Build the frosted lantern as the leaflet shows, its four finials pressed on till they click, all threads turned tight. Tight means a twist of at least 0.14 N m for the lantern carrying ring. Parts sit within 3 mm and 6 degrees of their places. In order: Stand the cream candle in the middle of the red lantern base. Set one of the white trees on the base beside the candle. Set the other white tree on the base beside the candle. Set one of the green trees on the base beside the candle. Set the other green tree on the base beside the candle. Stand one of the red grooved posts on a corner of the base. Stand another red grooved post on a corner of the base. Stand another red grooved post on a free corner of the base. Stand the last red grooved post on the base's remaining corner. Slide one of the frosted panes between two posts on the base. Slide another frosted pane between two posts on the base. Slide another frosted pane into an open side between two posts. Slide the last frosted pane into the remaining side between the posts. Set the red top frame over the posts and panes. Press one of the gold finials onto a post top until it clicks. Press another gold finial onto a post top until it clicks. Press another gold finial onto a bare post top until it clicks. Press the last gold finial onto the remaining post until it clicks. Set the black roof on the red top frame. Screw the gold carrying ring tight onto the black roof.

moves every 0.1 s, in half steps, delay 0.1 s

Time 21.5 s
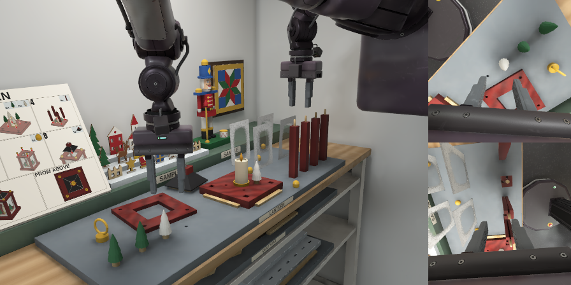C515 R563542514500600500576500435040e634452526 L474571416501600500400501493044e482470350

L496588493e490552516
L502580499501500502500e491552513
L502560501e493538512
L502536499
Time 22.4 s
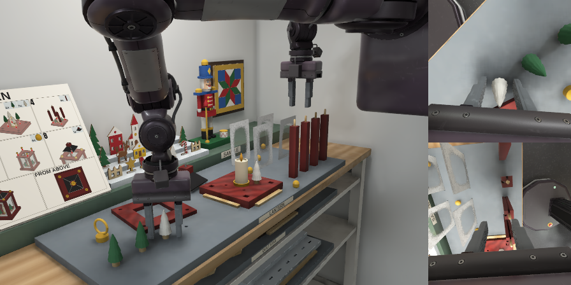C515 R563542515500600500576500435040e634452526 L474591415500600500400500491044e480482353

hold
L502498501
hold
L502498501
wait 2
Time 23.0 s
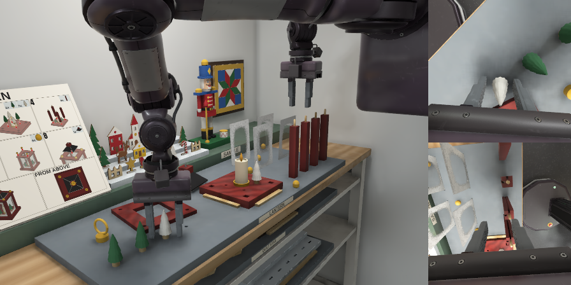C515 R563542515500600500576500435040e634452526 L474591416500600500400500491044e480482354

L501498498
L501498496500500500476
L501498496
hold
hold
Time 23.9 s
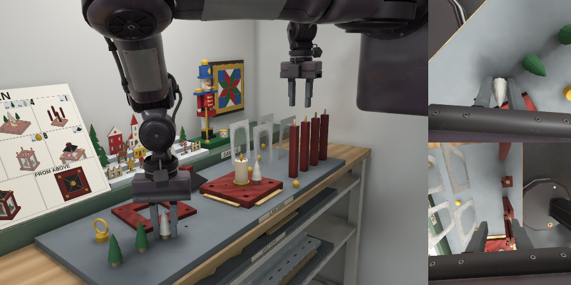C515 R563542515500600500576500435040e634452526 L474590415500600500400500491024e480482353

L502494499
L502474499
L502448501
L509428510500506500500
L518420526500516500500
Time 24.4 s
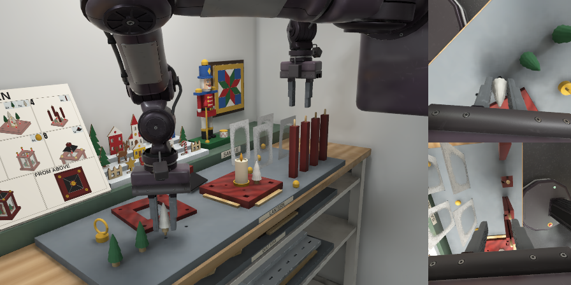C515 R563542515500600500576500435040e634452526 L474583416500600500400500492024e481478350

L535432558500532500500
L550450587500546500500e486470584
L558464601498552501500e488472610
L561468605498554501500e495478614
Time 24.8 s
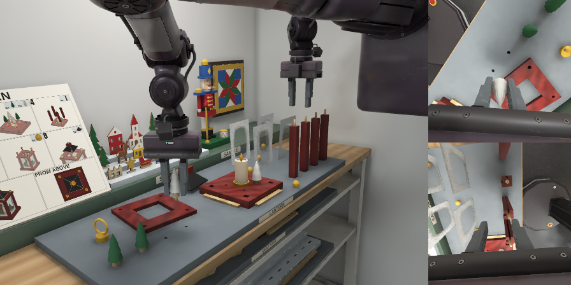C515 R563542514500600500576500435040e633452526 L482569430500600500402500519024e479472366

L563470604500554500500e505484611
L563470604502554499500e518470612
L561470603502554499500e531458614
L558474599500552500500e538468610
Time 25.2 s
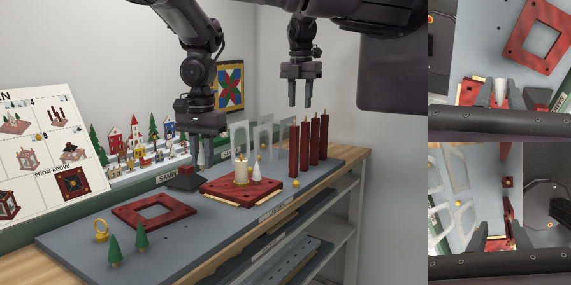C515 R563542515500600500576500435040e634452526 L495563454500600500418500557024e482465390

L552492589500546500500e538490595
L543514571502538499500e534506577
L525546540502524499500
L509568514502510499500
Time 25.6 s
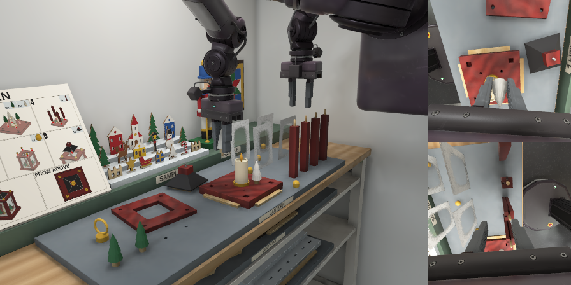C515 R564542515500600499576500435040e634452526 L506564472500600500441500581024e489466408

L502568499
L499552498e499540509
L501528498e500528506
hold
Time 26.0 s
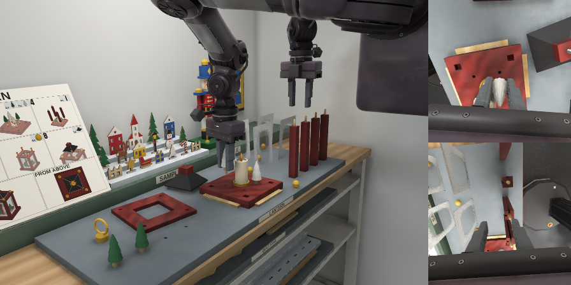C515 R563542515500600500576500435040e634452526 L506577473500600500443500582024e489474410

hold
hold
hold
hold
L498500494
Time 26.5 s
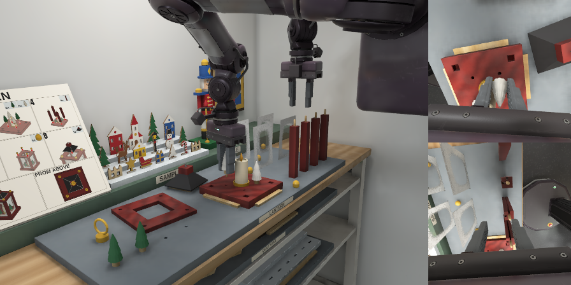C515 R563542515500600499576500435040e634452526 L506577473500600500443500582024e489474410

L498500494
hold
hold
L501510498
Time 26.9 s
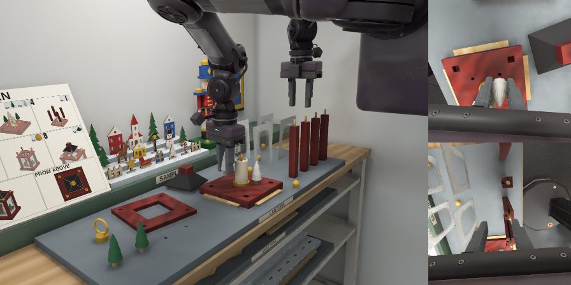C515 R563542515500600499576500435040e634452526 L506577473500600500443500582024e489474409

L501520498
L501524498
L500520500
L499518498
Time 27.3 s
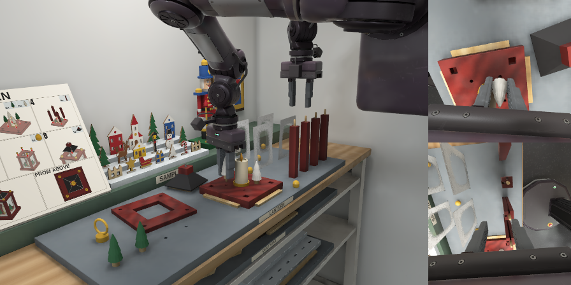C515 R563542515500600499576500435040e634452526 L506582473500600500443500582024e489477411

L499514498
L501514498
L501514498
hold
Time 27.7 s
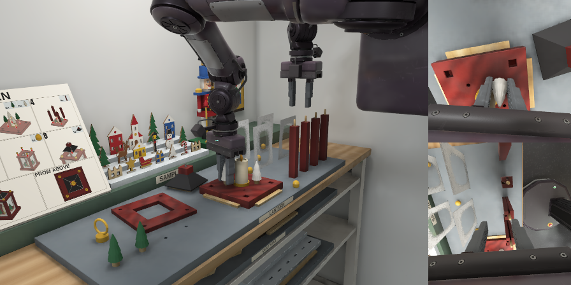C515 R563542515500600499576500435040e634452526 L506585473500600500443500582024e490479411

L499504498
hold
hold
L499504498500500500514
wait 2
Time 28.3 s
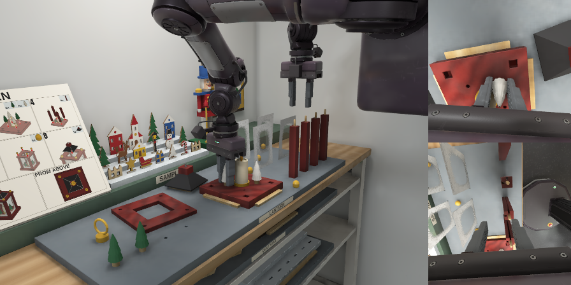C515 R564542515500600499576500435040e634452526 L506586473500600500443500582024e490479411

hold
hold
L501498496
L503484495
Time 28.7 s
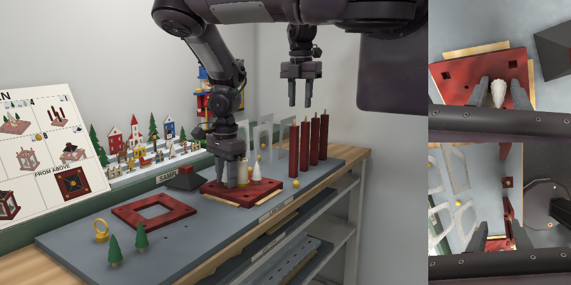C515 R563542515500600499576500435040e634452526 L506586473500600500443500582038e490479411

L501462496
L499436498
L499414498e498450488
L498408492500500500506e500446485
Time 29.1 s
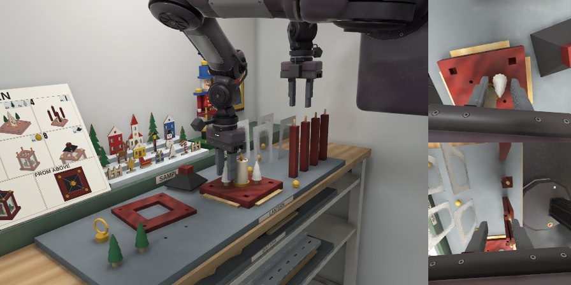C515 R563542515500600499576500435040e634452526 L506576473500600500443500582038e489472409

L493416485e494454475
L479438465e488464462
L461464435
L448486411
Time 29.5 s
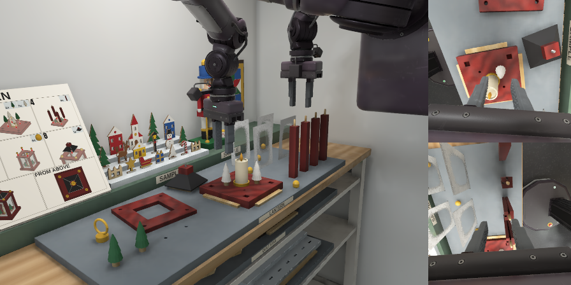C515 R564542515500600499576500435040e634452526 L503560468499600500443499582039e486463398

L440500401
L439506397
L440508399e485504404
L440508399e493502404
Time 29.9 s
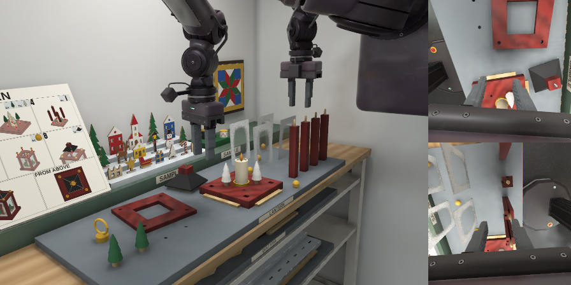C515 R563542515500600499576500435040e634452526 L490560447500600501443499582044e480464376

L439508397e500508406
L440508399e507512406
L440508399e513514412
L442512401e516518418
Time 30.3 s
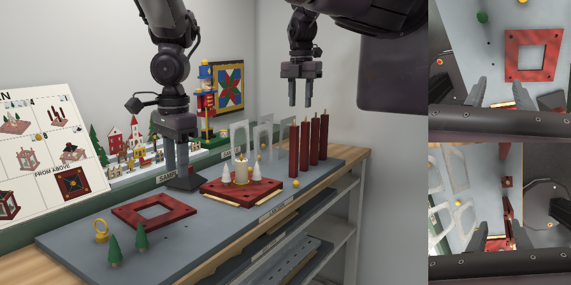C515 R563542515500600499576500435040e634452526 L476562424500600501443500582044e482466353

L443518404e519524425
L455536422
L472562450
L487580477e493542504
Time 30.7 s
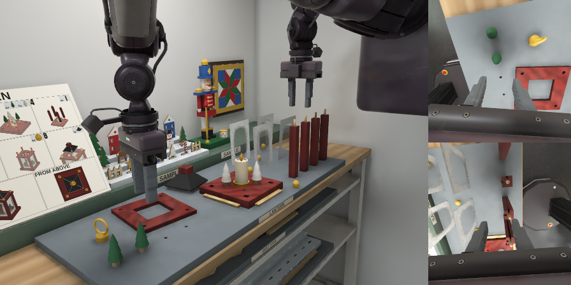C515 R563542514500600500576500435040e634452526 L465569406500600501443499582044e485472341

L495588491e490556514
L501580498500500500500e489548520
L502560501
L502534501
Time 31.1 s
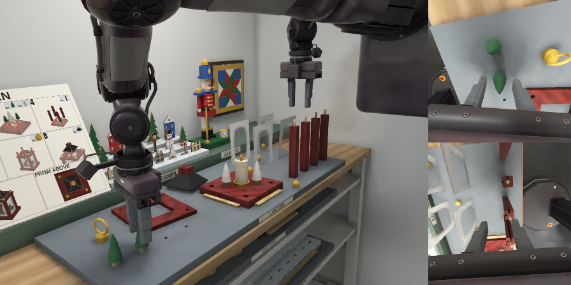C515 R563542515500600499576500435040e634452526 L464587404501600500443500582044e483481344

L504514499
hold
hold
hold
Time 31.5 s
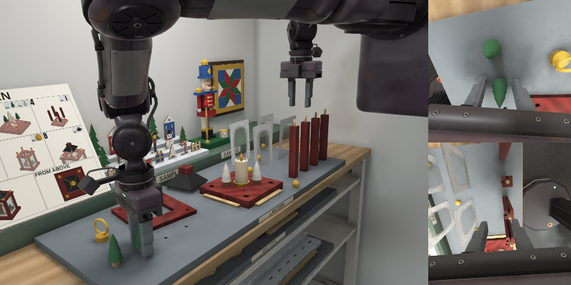C515 R563542515500600500576500435040e634452526 L464591404500600500443500582044e483482344

hold
L502498501
L505496503
hold
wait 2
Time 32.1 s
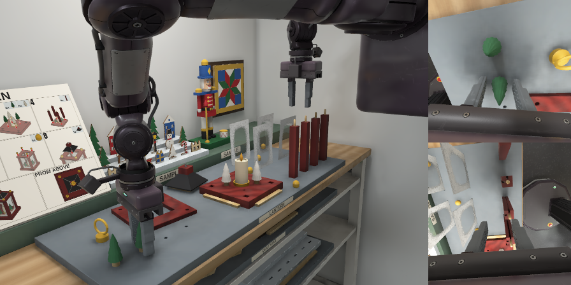C515 R563542515500600500576500435040e634452526 L464590404500600500443500582044e483482344

L499500498
L497500497500500500477
hold
L501498498
hold
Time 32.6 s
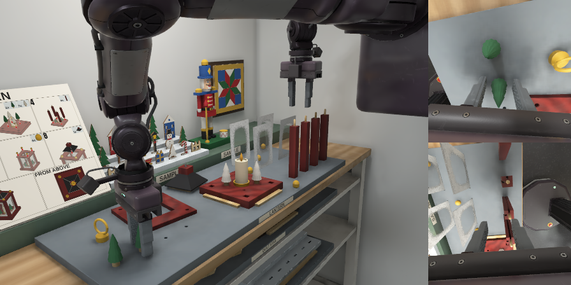C515 R563542515500600500576500435040e634452526 L464591404500600500443500582044e483482344

hold
hold
hold
hold
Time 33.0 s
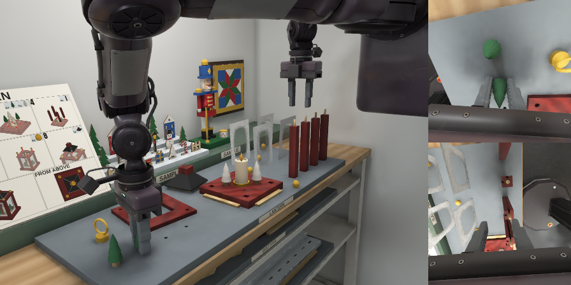C515 R563542515500600500576500435040e634452526 L464591404500600500443500582024e483482344

L502494499500500500496
L502476499
L502452501
L509434508500498500500
L517430520500496500500
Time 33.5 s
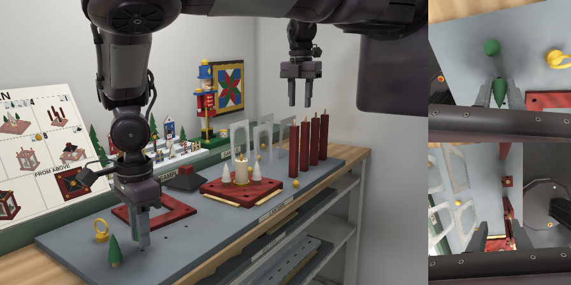C515 R563542515500600500576500435040e634452526 L464584404500600500442500582024e484479341

L534442548498492501500
L550456575498486501500
L559466589500484500500e477482576
L562472594500482500500e478482586
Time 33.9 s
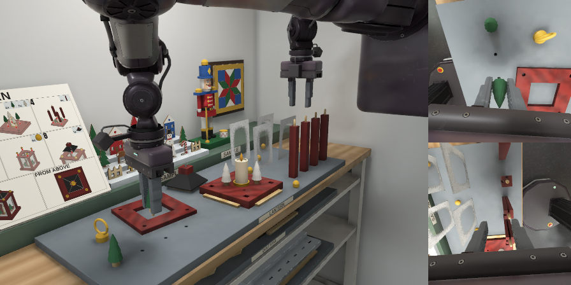C515 R563542514500600500576500435040e634452526 L472572417500600500436500577024e481476351

L564472593500482500500e484482597
L564474593501482498500e491474601
L562472594502482499500e500468602
L562472594500482500500e510464606
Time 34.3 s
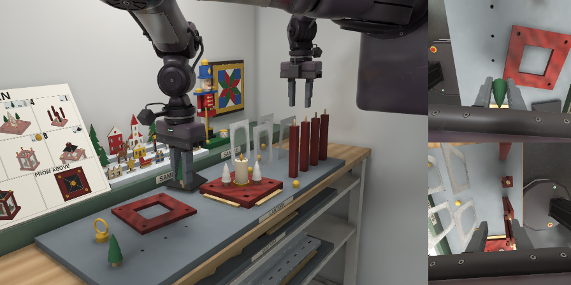C515 R563542515500600500576500435040e634452526 L485566438500600500426500567024e479470372

L562472594500482500500e515476602
L562472594502482499500e525472601
L564474591502482499500e532474599
L561474590500482500500e539488599
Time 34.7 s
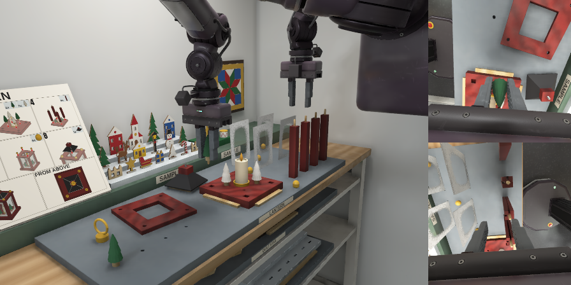C515 R563542515500600500576500435040e634452526 L499560459500600500418500557024e484463395

L562480592500482500500e546490597
L561492588502484499500e554490592
L549516571502488499500e546508576
L536542550502490499500
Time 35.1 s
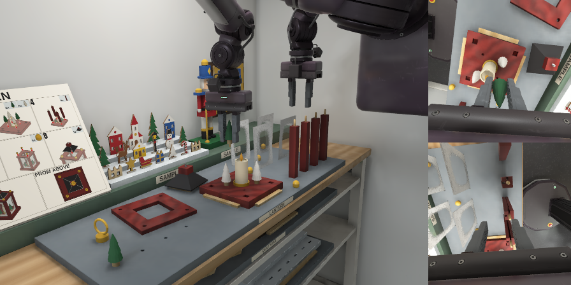C515 R564542515500600499576500435040e634452526 L512558479500600500411500546024e495462414

L518566526
L504578507
L499568498
L501548496
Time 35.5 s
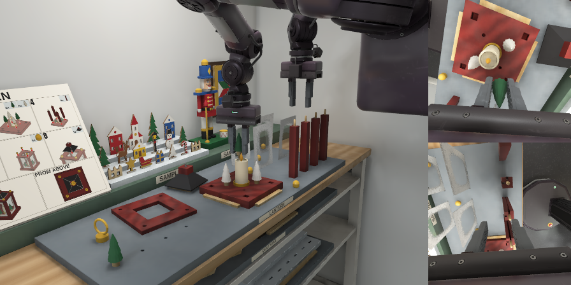C515 R563542515500600499576500435040e634452526 L516573485501600500410501543024e497472420

L501524496
hold
hold
hold
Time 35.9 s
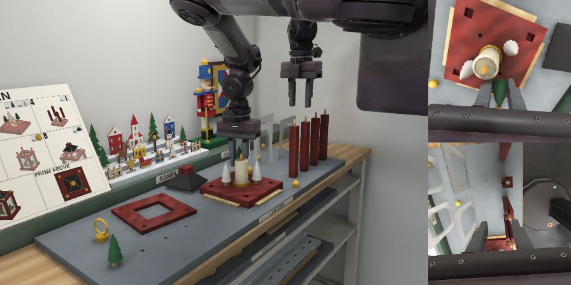C515 R564542515500600499576500435040e634452526 L516577485501600500410500543024e497474420

hold
hold
hold
L499498496
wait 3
L501510496
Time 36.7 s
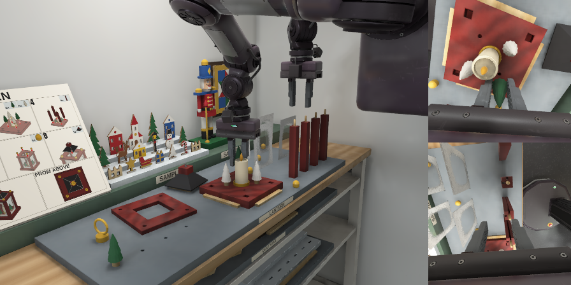C515 R563542515500600499576500435040e634452526 L515577484501600500410500543024e497474420

L501522496
L501524498
L501520498
L501518498
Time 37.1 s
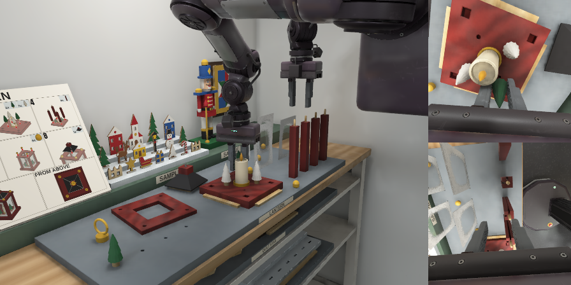C515 R563542515500600499576500435040e634452526 L515582484501600500410501543024e497477421

L501516498
L501514498
L501514498500498500500
hold
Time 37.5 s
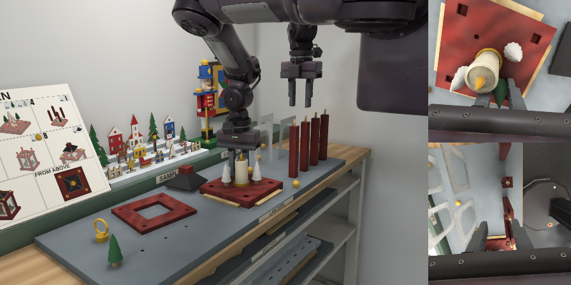C515 R563542515500600499576500435040e634452526 L515585484501600500410500543024e498480422

hold
hold
L499504496500500500514
hold
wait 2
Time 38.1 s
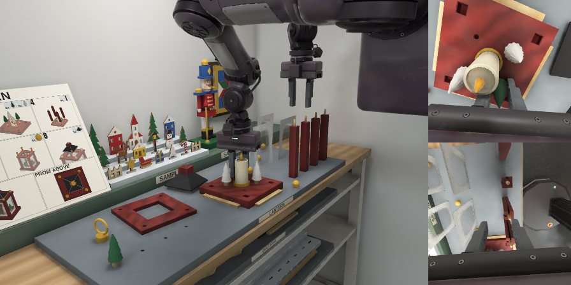C515 R564542515500600499576500435040e634452526 L515586484501600500409500542024e498480422

hold
L501500498
L501492498
L501472498
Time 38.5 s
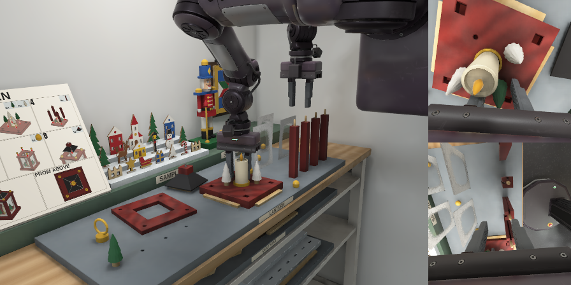C515 R563542515500600499576500435040e634452526 L515586484500600500409500542038e498480422

L501448496
L499422498
L499406496500500500506
L494406487
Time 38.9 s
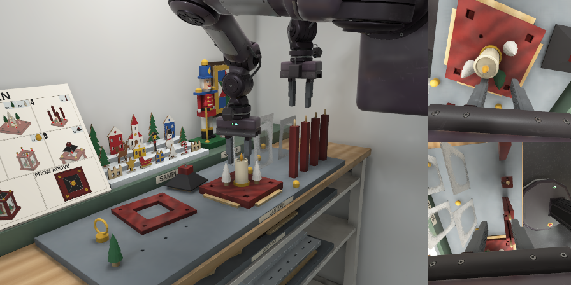C515 R563542515500600499576500435040e634452526 L515570484500600500409500542038e496471419

L485418473
L465442448e474460449
L447470422
L438490406
